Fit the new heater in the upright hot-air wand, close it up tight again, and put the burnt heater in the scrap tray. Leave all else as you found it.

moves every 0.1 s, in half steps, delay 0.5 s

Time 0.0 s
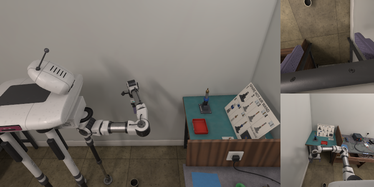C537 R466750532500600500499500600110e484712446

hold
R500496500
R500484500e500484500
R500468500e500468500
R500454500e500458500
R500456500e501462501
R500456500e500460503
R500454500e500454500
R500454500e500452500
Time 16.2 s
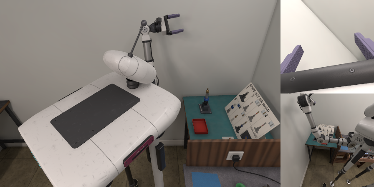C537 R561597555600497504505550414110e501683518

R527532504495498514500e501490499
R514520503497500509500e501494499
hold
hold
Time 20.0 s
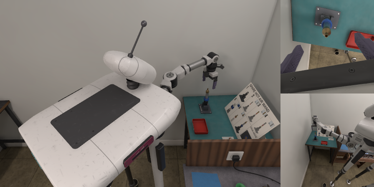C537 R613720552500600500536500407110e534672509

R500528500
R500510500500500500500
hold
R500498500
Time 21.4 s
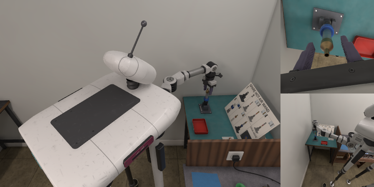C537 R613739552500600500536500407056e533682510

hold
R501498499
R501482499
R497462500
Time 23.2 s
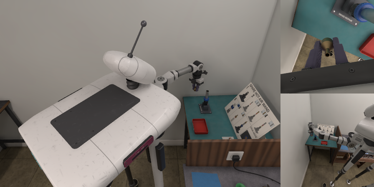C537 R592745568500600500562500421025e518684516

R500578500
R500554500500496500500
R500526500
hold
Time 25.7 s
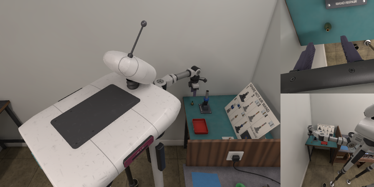C537 R590749569500600501490500400056e517686516

R564482453500606500500
R566490455500602500500
R557510461500594500500
R545534468500580500500
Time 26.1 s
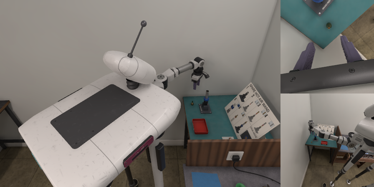C537 R597732564500600501426500433056e521678515

R525558483500560500500
R510572493500544500500
R501582499500534500500
R500582500500530500500
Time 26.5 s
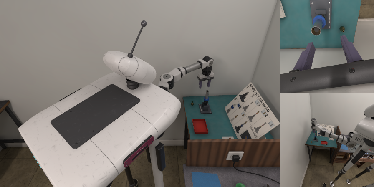C537 R610730555500600500400500501056e531677511

R500570500500524500500
R500552500500518500500
R500528500500510500500
hold
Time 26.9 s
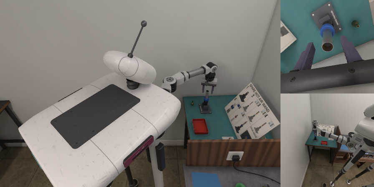C537 R613743553500600500406500535056e533682511

hold
hold
hold
R500500500500500500460
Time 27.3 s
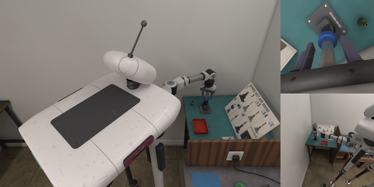C537 R613757552500600500413500550056e534690510

R500500500500500500460
R500500500500500500460
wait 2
R500500500500500500460
R503500500501500499490
R503500500501500499490
R503500500499492499490
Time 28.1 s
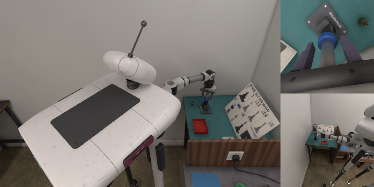C537 R613756553500600500413500550042e534690510

R503500500499450499500
R501500499500406500500
R501500499501382499500
R501500499501378499500
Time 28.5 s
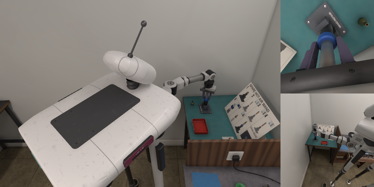C537 R613756553500600501413500550039e534690510

R501502499500378500500
R504502498499378499500
R504502498500378497500e501508501
R504502498501378499500
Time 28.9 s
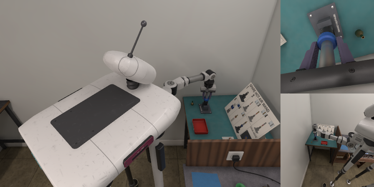C537 R613756553500600501400500495039e534690510

R504502498501378499500
R504502498501378499500
R504502498501378499500
R506502500501378499500
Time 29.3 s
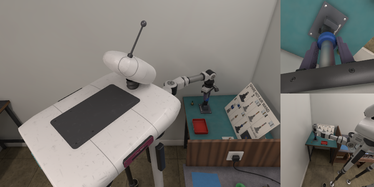C537 R613756553499600500441500419039e534690510

R504502501501378499500
R504502501501378499500
R504502501503378500500
R504502501503378500500
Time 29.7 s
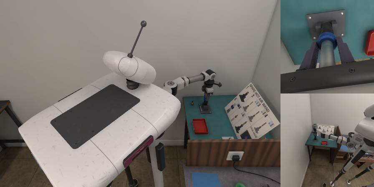C537 R613756553499600500516500401039e534691510

R503502500501378501500
R503502500500378500500
R503502500500378500500
R503502500500378500500
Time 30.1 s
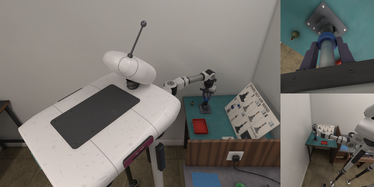C537 R613756552500600499587500451039e534691510

R503502500500378500500
R503502500500386500500e503506500
R503502500500428500500
R503502500500472500500
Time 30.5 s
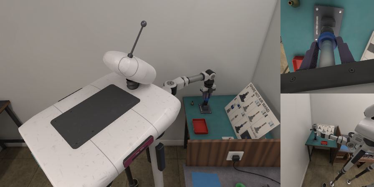C537 R613756552500600499593500537039e534690510

hold
hold
R500500500500500500500
hold
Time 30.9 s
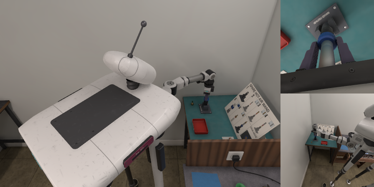C537 R613756552500600500535500594039e533690510

hold
hold
R500500500500500500514
R500500500500500500509
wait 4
R500500500500504500500
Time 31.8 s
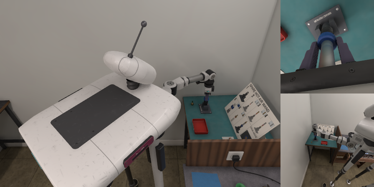C537 R613756552500600500529500596039e533691510

R501502501500542500500
R501502501500590500500
R500502500500616500500
R500502500500620500500
R500500500500622500500
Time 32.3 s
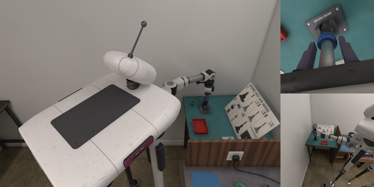C537 R613756552500600500529500596048e533691510

R500500500500622500500
R500500500500622500500
R500500500500622500500
R500500500500622500500
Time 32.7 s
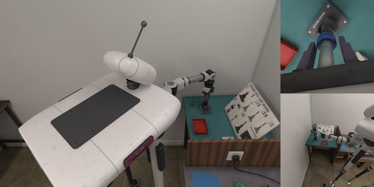C537 R613756553500600500574500567048e534691510

R500500500500622500500
R500500500500622500500
R500500500500622500500
R499500501500622500500
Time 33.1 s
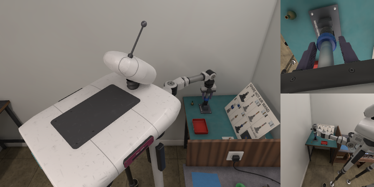C537 R613757553500600500596500473048e534691510

R499500501500622500500
R500500500500622500500
R501500499499622501500
R500500500499622501500
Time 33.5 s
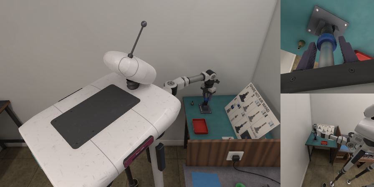C537 R613757553500600500549500413048e534691510

R500500500500622500500
R500500500500622500500
R500500500500622500500
R500500500500620500500
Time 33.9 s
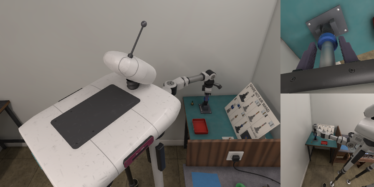C537 R613756553500600501462501407048e533690510

R500500500500618500500
R500500500500582500500
R500500500500534500500
hold
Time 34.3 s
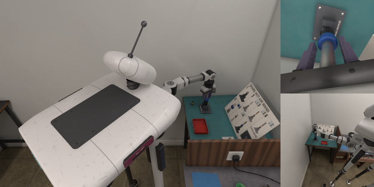C537 R613756553500600501402500483048e534690510

hold
R500500500500500500460
R500500500500500500460
R500500500500500500460
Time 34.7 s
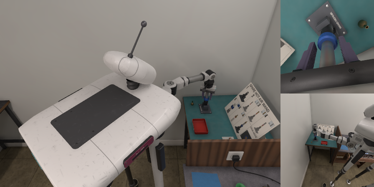C537 R613756553500600500412500548048e533690511

hold
hold
R501500499500500500490
R501500499500482500490
R501500499500436500490
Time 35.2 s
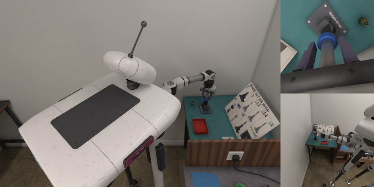C537 R613756553500600500414500550048e533690511

R501500499500396500500
R501500499500380500500
R501500499500378500500
R501500499500378500500
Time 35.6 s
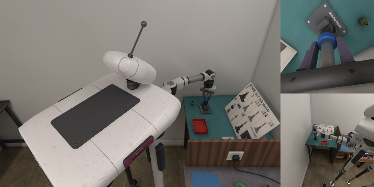C537 R613756553500600500413500549039e533690511

R503500500500378500500
R503500500500378500500
R503500500500378500500e503508497
R503500500499378499500
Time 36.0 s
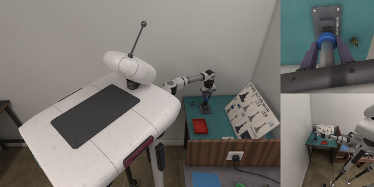C537 R613756553500600501403500478039e533690511

R503500500499376499500
R503500500500376500500
R503500500500378500500
R503500500501378499500
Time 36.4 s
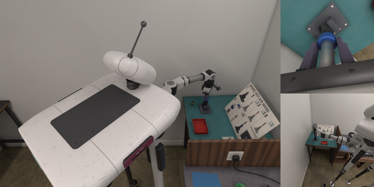C537 R613756553499600501457500410039e534690510

R503500500501378499500
R503500500501378499500
R503500500500378500500
R504500501500378500500
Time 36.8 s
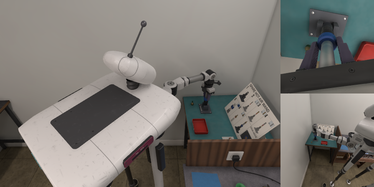C537 R613756553499600500553500415039e534691510

R503500500500378500500
R503500500501378499500
R501500501500378500500
R503500500500378500500
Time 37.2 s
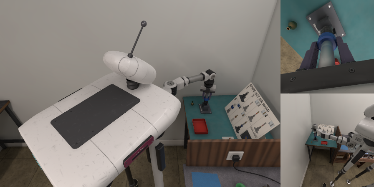C537 R613756552500600500597500478039e534691510

R503502500500396500500
R503502500500442500500
hold
R503502500500498500500
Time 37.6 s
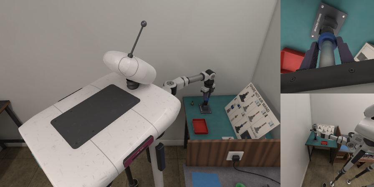C537 R613756552500600499571500571039e533690510

hold
R500500500
hold
hold
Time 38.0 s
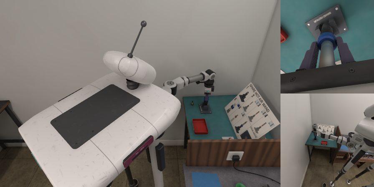C537 R613756552500600500530500595039e533690510

hold
R500500500500500500514
R500500500500500500509
hold
hold
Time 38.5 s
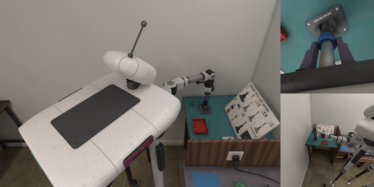C537 R613756552500600500530500595039e533690511

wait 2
R500500500500512500500
R501502501500554500500
R503502500500598500500
R501500499500618500500
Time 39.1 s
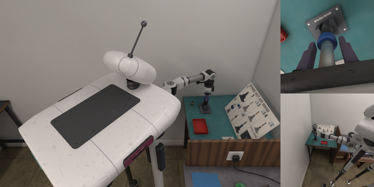C537 R613756552500600500530500595048e533690510

R499500499500622500500
R499500501500622500500
R499500501500622500500
R500500500500622500500
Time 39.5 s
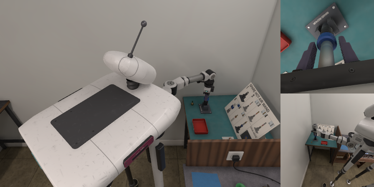C537 R613756553500600500563500578048e534690510

R500500500500622500500
R500500500500622500500
R500500500500622500500
R500500500500622500500
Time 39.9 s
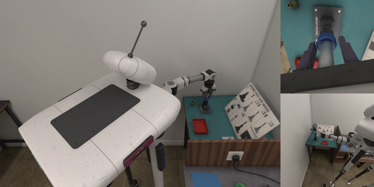C537 R613756553500600500599500511048e534690510

R500500500500622500500
R500500500500622500500
R500500500500622500500
R500500500500622500500
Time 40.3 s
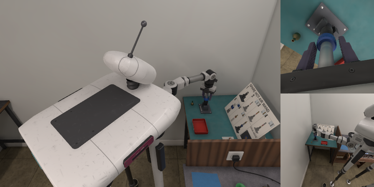C537 R613756552499600500570500429048e534690510

R500500500500622500500
R500500500499622501500
R500500500499622501500
R501500501500622500500
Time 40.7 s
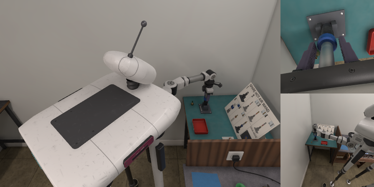C537 R613756552500600501477501403048e534690510

R501500501500620500500
R500500500500620500500
R499500499500610500500
R500500500500568500500
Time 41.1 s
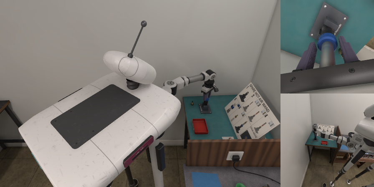C537 R613756552500600500415500447048e533690510

hold
R500500500500504500500
hold
R500500500
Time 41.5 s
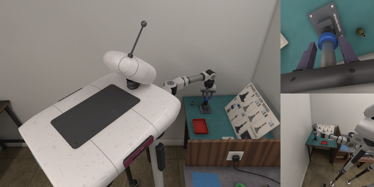C537 R613756552500600501409500540048e533690511

R500500500500498500460
R500500500500500500460
R500500500500500500460
R501500499500500500460
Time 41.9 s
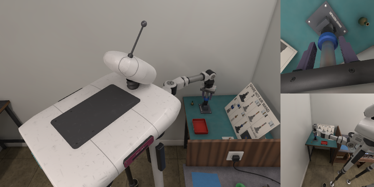C537 R613756553500600500414500551048e533690511

R501500499500488500500
R501500499500446500500
R501500499500402500500
R503500500500382500500
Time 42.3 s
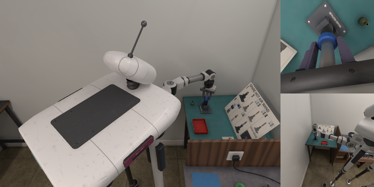C537 R613756553500600501414500550039e533690511

R503500500500378500500
R503500500500378500500
R503500500500378500500
R503500500500378500500
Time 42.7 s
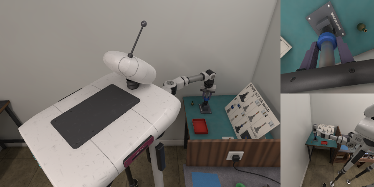C537 R613756553500600501403500526039e533690511

R503500500500376500500
R503500500500376497500e496508502
R503500500500378497500
R503500500501378499500
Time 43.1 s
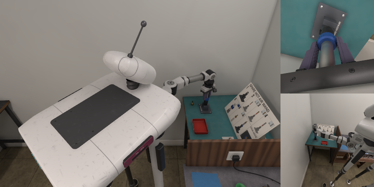C537 R613756553499600500419500441039e534690510

R503500500500378500500
R503500500500378500500
R503500500501376499500
R503500500501376499500
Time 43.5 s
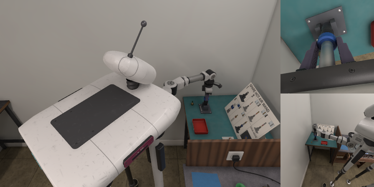C537 R613756553499600500507500400039e534690510

R504500501500378500500
R504500501500378500500
R503500500500378500500
R501500501500378500500
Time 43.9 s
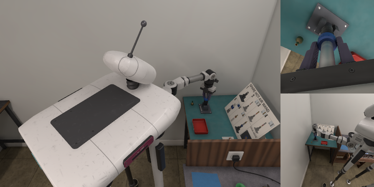C537 R613756552499600499575500434039e534690510

R501500501501378501500
R501500501501378501500
R503500500500388500500
R503500500500432500500
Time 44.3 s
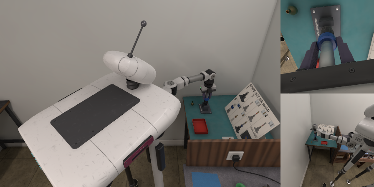C537 R613756552500600499596500529039e534690510

R501500501500476500500
hold
hold
R503500500500500500514
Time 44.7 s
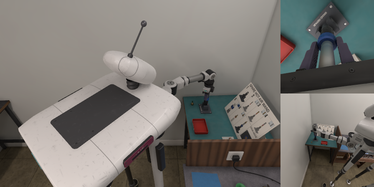C537 R613756552500600500540500592039e534690510

R503500500500500500509
hold
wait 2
R499502501
R497502500500512500500
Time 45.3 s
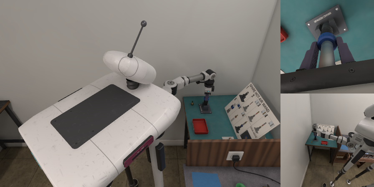C537 R613756552500600500530500595039e534690510

R499500501500554500500
R500500500499598499500
R500500500499618499500
R500500500500622500500
